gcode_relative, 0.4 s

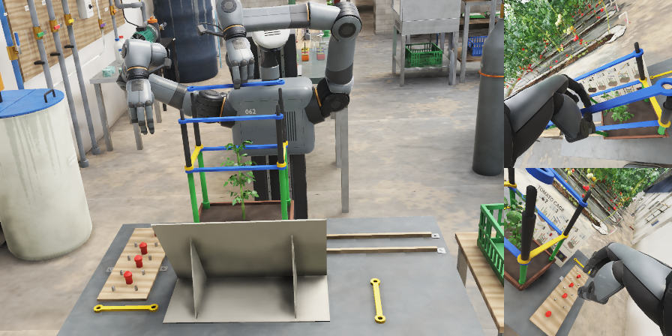R 436 -330 396, -1 0 -100, 99 16 -1, 30, tips 17 24 124, 26 70 124, 6 70 125, -13 40 67. L 415 -64 489, 0 -2 -100, -93 -37 1, 1, tips 17 -32 107, 25 -55 109, 6 -45 64, -14 -43 56. Base. Camera 1913 137 910, -91 -11 -40, -9 99 -8

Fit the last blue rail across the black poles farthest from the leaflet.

T1 G91 G1 X0.0 Y0.0 Z0.0 A0.0 B0.0 C0.0 S29.9
T2 G91 G1 X0.3 Y-1.7 Z-1.2 A0.9 B-1.2 C-1.9 S0.0
